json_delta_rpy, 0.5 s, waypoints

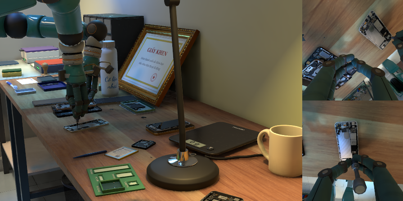R 500 -80 56, 1 0 -100, 16 -99 0, 3, tips 0 -9 145, 12 9 146, -12 13 145. L 562 49 56, -29 -12 -95, -70 -65 29, 0, tips 0 6 145, 12 -4 146, -12 -3 146. Base. Camera 172 -1256 391, 43 87 -25, 90 -45 -2

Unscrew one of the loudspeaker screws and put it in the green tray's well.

{"right": {"position": {"x": 0.0, "y": 0.0, "z": 0.5}, "rotation": {"roll": 0.0, "pitch": 0.1, "yaw": 0.0}, "grip": 0.00, "thumb": {"thumb_x": 0.0, "thumb_y": 20.8, "thumb_z": -10.9}, "index": {"index_x": 0.0, "index_y": -9.8, "index_z": -4.8}, "middle": {"middle_x": 0.0, "middle_y": -21.9, "middle_z": -10.9}}, "left": {"position": {"x": -0.1, "y": 0.1, "z": -0.2}, "thumb": {"thumb_x": 0.0, "thumb_y": -1.8, "thumb_z": -0.7}, "index": {"index_x": 0.0, "index_y": 1.5, "index_z": -0.8}, "middle": {"middle_x": 0.0, "middle_y": 1.5, "middle_z": -0.5}}, "base": {"forward": 0.2, "left": 0.0, "turn_left": 0.0}}
